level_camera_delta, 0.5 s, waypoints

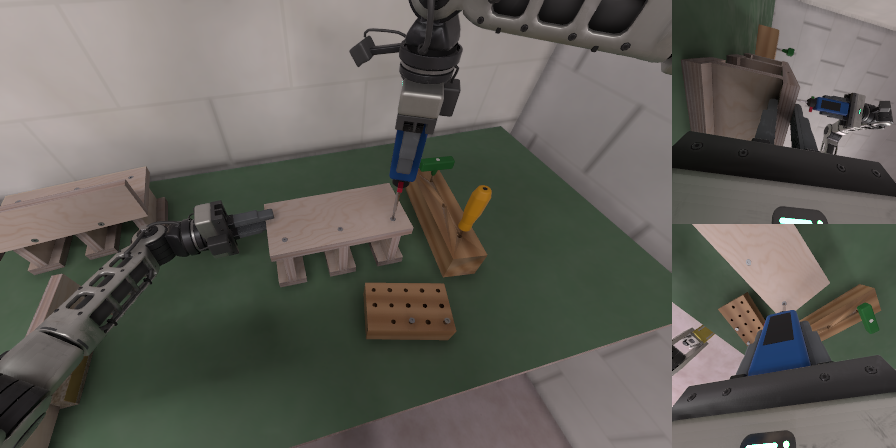R 108 270 366, -1 100 0, 24 0 97, 42. L -134 428 372, 95 0 30, 0 -100 0, 18. Base. Head 0 50. Camera 535, 0 77 64, 100 0 0

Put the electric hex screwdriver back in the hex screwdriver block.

R524479511500518499490 L500505499500500501483 B500500500 E501500
